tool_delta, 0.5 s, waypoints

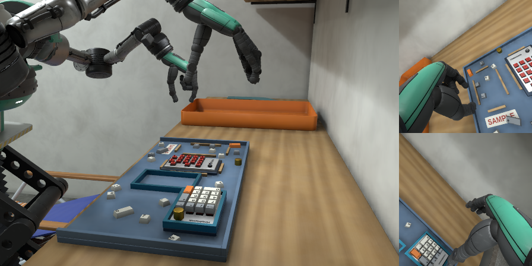R 38 67 638, 0 100 0, 100 0 5, 96, tips 15 -12 123, 21 106 124, 4 106 125, -13 107 122, -28 104 102. L -49 172 1026, -1 100 0, -100 -1 6, 19, tips 15 -23 125, 16 -70 126, 6 -43 74, -10 -40 66, -21 -39 60. Base. Camera 347, 0 27 96, 100 1 0

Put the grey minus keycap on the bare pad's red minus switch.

R500500500 L487445552502500512487t500498499i500504500m500500500r500500500l499500500 B500500500
